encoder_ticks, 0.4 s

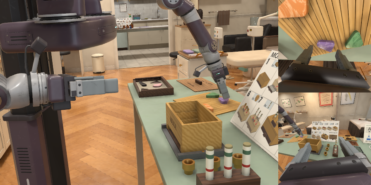R joints 102 69 14 115 -129 -75 159, 202 -338 279, 87 49 -7, 49 -86 13, 94. L joints 22 77 34 37 25 16 -44, 564 367 49, 33 1 -94, -3 100 0, 76. Torso joints 878. Base. Camera 361 -947 430, -13 95 -27, 99 12 -5
3203,2835,2202,3352,585,1196,3857,94,2301,2919,2432,2474,2332,2225,1550,76,878,0,0,2048

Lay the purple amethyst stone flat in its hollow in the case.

3203,2835,2202,3352,585,1196,3857,94,2301,2975,2403,2444,2323,2228,1558,76,878,0,0,2048
